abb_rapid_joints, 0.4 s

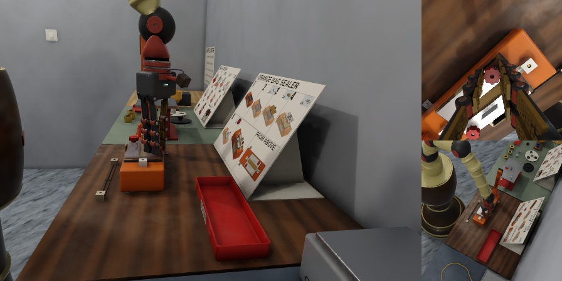R joints 28 21 41 92 0 26 -146, 492 -242 93, 0 0 -100, -88 -47 0, 23. Torso joints 259. Base. Camera 242 -908 312, 50 82 -28, 86 -51 5
MoveAbsJ [27.8,21.3,41.0,91.5,0.2,26.3,-146.3], vmax, fine, tool0;
g_MoveTo 23.4;
Set_torso [258.7];
Set_base [0.0,0.0,0.0];

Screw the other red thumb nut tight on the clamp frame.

MoveAbsJ [27.8,21.1,41.1,91.6,0.1,26.2,-104.9], vmax, fine, tool0;
g_MoveTo 18.3;
Set_base [-0.1,0.0,0.0];
